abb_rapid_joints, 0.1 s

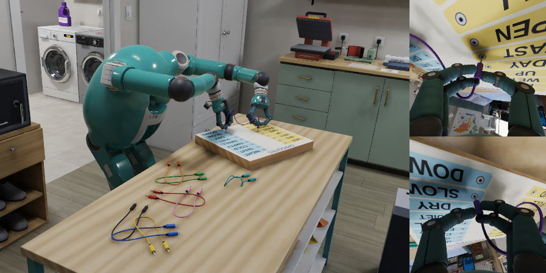R joints 113 30 -78 108 66 -79 17, 454 108 75, 35 20 -92, -1 98 21, 1, tips 0 -11 129, 12 11 132, -12 3 129. L joints 68 73 -36 100 97 -65 -100, 565 214 78, 24 -52 -82, 75 64 -19, 2, tips 0 13 130, 12 -9 131, -12 -4 129. Torso joints 394. Base. Camera 1221 -1534 705, -44 82 -35, 87 49 6
T_ROB_R: MoveAbsJ [113.1,29.5,-78.5,107.7,66.1,-79.5,16.9], vmax, fine, tool0;
T_ROB_R: g_MoveTo 1.4;
T_ROB_R: Set_thumb [0.0,-11.4,129.2];
T_ROB_R: Set_index [11.5,11.1,132.2];
T_ROB_R: Set_middle [-11.5,3.2,128.8];
T_ROB_L: MoveAbsJ [67.5,72.9,-35.6,100.2,96.8,-65.3,-99.9], vmax, fine, tool0;
T_ROB_L: g_MoveTo 2.2;
T_ROB_L: Set_thumb [0.0,12.7,129.6];
T_ROB_L: Set_index [11.5,-9.3,131.2];
T_ROB_L: Set_middle [-11.5,-3.9,129.2];
Set_torso [394.2];
Set_base [0.0,0.0,0.0];

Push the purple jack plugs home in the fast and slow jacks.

T_ROB_R: MoveAbsJ [113.0,29.3,-78.5,107.3,66.4,-79.5,16.6], vmax, fine, tool0;
T_ROB_R: g_MoveTo 0.0;
T_ROB_R: Set_thumb [0.0,-5.0,125.3];
T_ROB_R: Set_index [11.5,1.7,127.5];
T_ROB_R: Set_middle [-11.5,2.1,128.0];
T_ROB_L: MoveAbsJ [67.2,72.9,-35.6,100.1,96.7,-65.1,-100.1], vmax, fine, tool0;
T_ROB_L: g_MoveTo 0.0;
T_ROB_L: Set_thumb [0.0,8.1,127.3];
T_ROB_L: Set_index [11.5,-3.3,128.0];
T_ROB_L: Set_middle [-11.5,-3.9,128.8];
